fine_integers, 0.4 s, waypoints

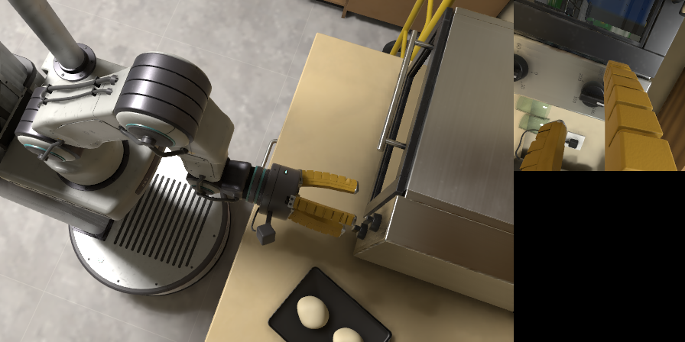R 568 28 202, 100 5 -5, 1 57 82, 67. Camera 472 -157 955, -9 26 -96, 94 33 0
56772,2766,20224,7372,15027,7792,6703

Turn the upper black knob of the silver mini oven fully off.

54737,2834,23914,8219,16770,7184,6621
